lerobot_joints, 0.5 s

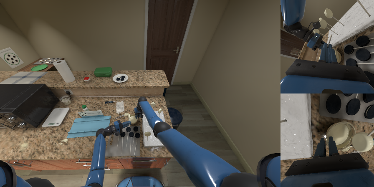R joints -18 43 38 13 -81 -1, 623 16 970, -5 21 -98, -30 93 22, 15. L joints 10 -3 91 79 -71 25, 514 83 1051, 48 -86 -20, -43 -3 -90, 3. Torso joints 845. Base. Camera 113 -2 1775, 72 -1 -69, -2 -100 0
{"right_j1.pos": -18.4, "right_j2.pos": 43.4, "right_j3.pos": 38.3, "right_j4.pos": 12.7, "right_j5.pos": -80.9, "right_j6.pos": -1.2, "right_grip.pos": 16, "left_j1.pos": 10.1, "left_j2.pos": -3.2, "left_j3.pos": 91.0, "left_j4.pos": 78.7, "left_j5.pos": -70.8, "left_j6.pos": 24.8, "left_grip.pos": 4, "t1.pos": 845.0, "forward.pos": 0.0, "left.pos": 0.0, "turn_left.pos": 0.0}

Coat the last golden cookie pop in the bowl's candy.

{"right_j1.pos": -18.4, "right_j2.pos": 43.4, "right_j3.pos": 38.3, "right_j4.pos": 12.7, "right_j5.pos": -80.9, "right_j6.pos": -1.2, "right_grip.pos": 16, "left_j1.pos": 10.1, "left_j2.pos": -3.2, "left_j3.pos": 91.0, "left_j4.pos": 78.8, "left_j5.pos": -70.8, "left_j6.pos": 24.8, "left_grip.pos": 6, "t1.pos": 845.0, "forward.pos": -0.1, "left.pos": 0.1, "turn_left.pos": 0.0}
